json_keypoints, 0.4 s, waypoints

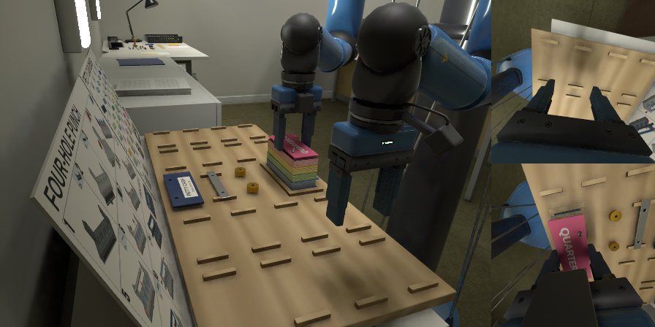R 320 1 104, 0 1 -100, 100 -1 0, 55. L 369 301 120, 0 0 -100, 100 0 0, 68. Base. Camera 667 635 372, -32 -85 -41, -94 34 3
{"right": {"points": [320.2, 0.6, 223.7, 282.3, 1.8, 103.9, 357.3, 1.2, 103.6]}, "left": {"points": [369.7, 300.7, 240.3, 413.3, 300.6, 120.1, 325.2, 300.5, 120.5]}, "base": [0.0, 0.0, 0.000]}

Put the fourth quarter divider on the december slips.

{"right": {"points": [320.1, 0.5, 223.7, 272.7, 1.8, 103.8, 366.8, 1.1, 103.5]}, "base": [0.0, 0.1, 0.000]}
